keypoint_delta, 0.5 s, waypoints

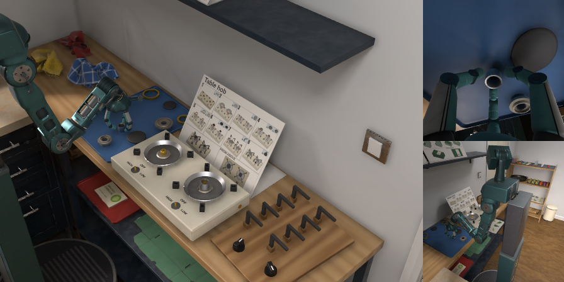R -371 1315 1724, 0 100 0, -24 0 -97, 43, tips 0 -29 152, 27 16 152, -25 15 153. Base. Camera 1343, 0 63 78, 100 0 0

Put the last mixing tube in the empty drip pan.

R500502500496500485504500515t500509500i495497500m508495500 B500500500
